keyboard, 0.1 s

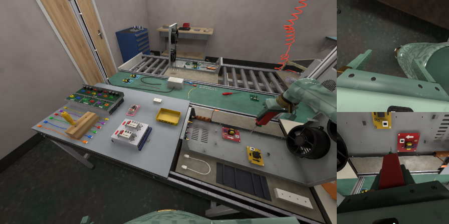R 518 442 413, 2 97 24, -100 0 9, 42. L -328 798 -19, 9 92 37, 97 -1 -23, 110. Base. Head -2 45. Camera 1472, 0 71 71, 100 0 0

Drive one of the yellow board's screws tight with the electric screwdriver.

R> d6 s11 e6 x40
